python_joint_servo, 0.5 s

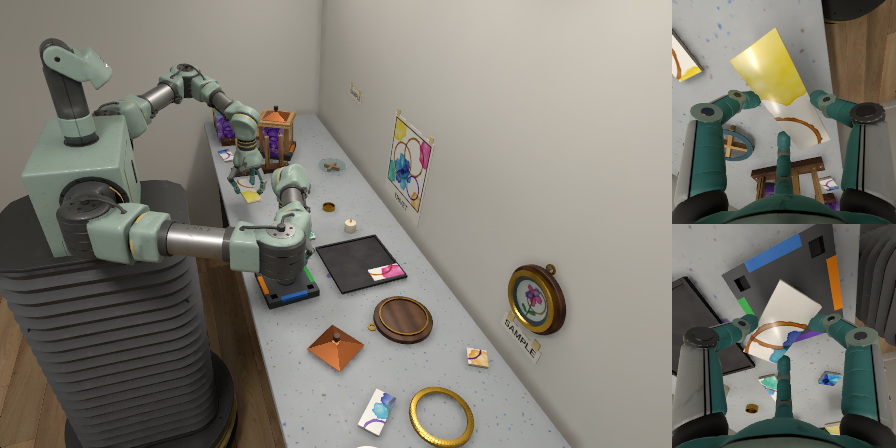R joints 89 29 -93 107 -125 105 92, 464 -98 91, 0 0 -100, -68 73 0, 63, tips 0 -41 147, 34 20 147, -34 19 147. L joints 102 57 -110 120 -118 93 -135, 418 283 93, 0 0 -100, -98 -18 0, 62, tips 0 41 147, 33 -19 146, -33 -19 146. Torso joints 329. Base. Camera 241 -998 876, 29 76 -59, 95 -32 6
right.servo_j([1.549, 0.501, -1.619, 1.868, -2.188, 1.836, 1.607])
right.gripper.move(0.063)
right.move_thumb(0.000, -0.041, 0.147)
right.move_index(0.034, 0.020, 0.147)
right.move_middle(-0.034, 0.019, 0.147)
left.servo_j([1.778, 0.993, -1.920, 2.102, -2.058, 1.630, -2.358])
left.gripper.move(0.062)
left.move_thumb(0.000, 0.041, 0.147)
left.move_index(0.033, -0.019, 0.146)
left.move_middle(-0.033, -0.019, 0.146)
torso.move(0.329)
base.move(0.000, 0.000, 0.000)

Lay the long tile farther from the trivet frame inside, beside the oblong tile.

right.servo_j([1.547, 0.503, -1.620, 1.862, -2.186, 1.834, 1.600])
right.gripper.move(0.048)
right.move_thumb(0.000, -0.032, 0.146)
right.move_index(0.032, 0.014, 0.146)
right.move_middle(-0.031, 0.014, 0.146)
left.servo_j([1.776, 0.987, -1.920, 2.096, -2.056, 1.631, -2.359])
left.gripper.move(0.048)
left.move_thumb(0.000, 0.033, 0.145)
left.move_index(0.030, -0.014, 0.145)
left.move_middle(-0.030, -0.015, 0.145)
base.move(0.067, -0.047, -0.019)
